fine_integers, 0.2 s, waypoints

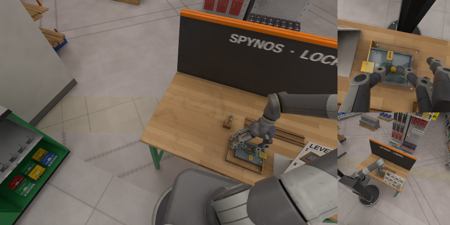R 411 -146 935, -38 1 -93, -3 100 3, 13, tips 0 -20 176, 30 94 176, 0 16 178, -30 94 176. Base. Head 17 58. Camera 7 177 1735, 51 16 -84, 29 -96 0
41080,-14550,93491,534,-27518,-267,1317,0,-2011,17560,3035,9392,17643,0,1635,17771,-3034,9440,17616,0,0,0,2970,10039

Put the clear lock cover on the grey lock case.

41099,-14563,92941,523,-27545,-261,0,0,-658,17066,3034,9375,17649,0,-465,16873,-3034,9507,17555,-1,-1,0,2969,10034
